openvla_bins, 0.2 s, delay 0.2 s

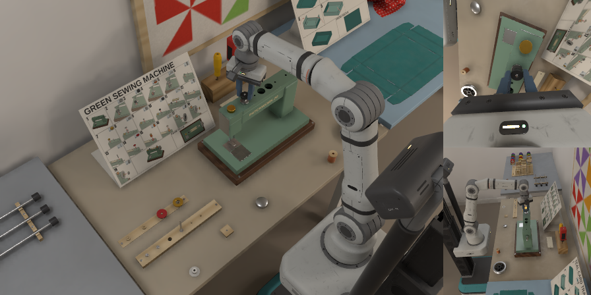R 73 -169 1425, 0 61 79, -90 -34 27, 26. Base. Camera 2079, 0 -61 -79

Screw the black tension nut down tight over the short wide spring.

128 128 128 127 181 197 0 128 128 128
